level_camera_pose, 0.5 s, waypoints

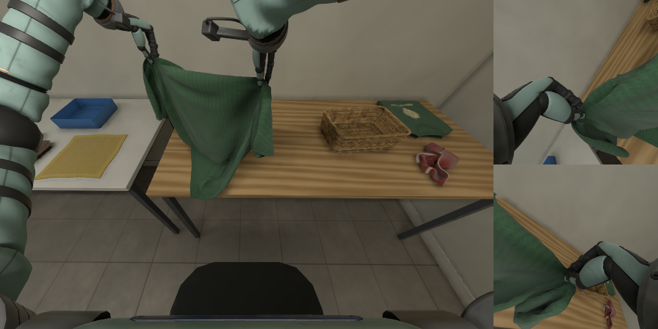R 38 179 402, 2 99 14, 31 -14 94, 0, tips 16 29 105, 18 42 105, 3 39 106. L -268 181 539, 0 99 14, -31 13 -94, 1, tips 10 -30 105, 18 -43 106, 3 -44 108. Base. Head 0 48. Camera 647, 0 78 63, 100 0 0
R510545351502599514531486594000t500500500i500500500m500500500 L433545385500599514469513406001t500500500i500500500m500500500 B500500500 E500500

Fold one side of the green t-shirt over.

R528533352502596529522471593000t502535480i496475485m501487491 L448533379500596529472528408000t507462478i497524486m502517490
